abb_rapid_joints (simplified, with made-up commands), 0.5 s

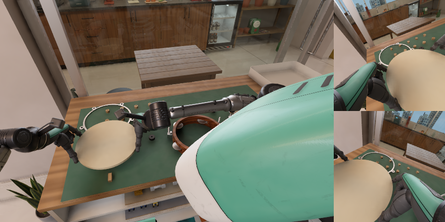R joints 117 5 -90 96 59 -75 103, 544 189 75, 0 33 -94, 100 -1 0, 68, tips 13 -9 124, 14 104 124, 7 44 74, -10 40 66, -22 39 60. L joints 133 97 -105 110 99 -59 18, 543 390 78, 0 -34 -94, -100 0 0, 69, tips 14 10 123, 14 -105 124, 7 -44 74, -10 -40 66, -21 -39 60. Torso joints 113. Base. Camera 81 169 569, 75 -16 -64, -22 -97 -1
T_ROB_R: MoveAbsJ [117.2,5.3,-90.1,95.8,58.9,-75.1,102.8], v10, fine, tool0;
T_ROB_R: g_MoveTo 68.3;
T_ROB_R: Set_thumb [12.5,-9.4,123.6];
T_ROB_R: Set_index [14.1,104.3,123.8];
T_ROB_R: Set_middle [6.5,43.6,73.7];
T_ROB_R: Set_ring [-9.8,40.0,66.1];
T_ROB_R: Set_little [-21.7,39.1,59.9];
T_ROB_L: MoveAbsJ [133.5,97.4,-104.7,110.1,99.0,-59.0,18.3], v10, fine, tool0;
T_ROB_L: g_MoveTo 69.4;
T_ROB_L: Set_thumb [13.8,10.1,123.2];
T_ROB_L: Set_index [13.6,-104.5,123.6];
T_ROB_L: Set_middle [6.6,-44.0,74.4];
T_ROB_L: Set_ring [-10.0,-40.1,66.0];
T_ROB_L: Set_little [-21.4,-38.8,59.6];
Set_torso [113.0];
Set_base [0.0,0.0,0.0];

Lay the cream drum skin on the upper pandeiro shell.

T_ROB_R: MoveAbsJ [117.8,26.8,-87.9,113.3,62.1,-73.6,97.4], v300, fine, tool0;
T_ROB_R: g_MoveTo 54.4;
T_ROB_R: Set_thumb [23.1,-6.9,124.7];
T_ROB_R: Set_index [20.9,101.7,125.8];
T_ROB_R: Set_middle [6.5,43.9,73.5];
T_ROB_R: Set_ring [-9.9,40.1,65.5];
T_ROB_R: Set_little [-21.5,39.1,59.9];
T_ROB_L: MoveAbsJ [133.3,90.1,-102.8,123.7,89.2,-58.1,42.2], v300, fine, tool0;
T_ROB_L: g_MoveTo 54.5;
T_ROB_L: Set_thumb [19.2,5.5,125.8];
T_ROB_L: Set_index [18.7,-101.0,125.9];
T_ROB_L: Set_ring [-10.0,-40.1,65.8];
T_ROB_L: Set_little [-20.8,-38.9,59.0];
Set_base [-0.2,0.1,0.0];
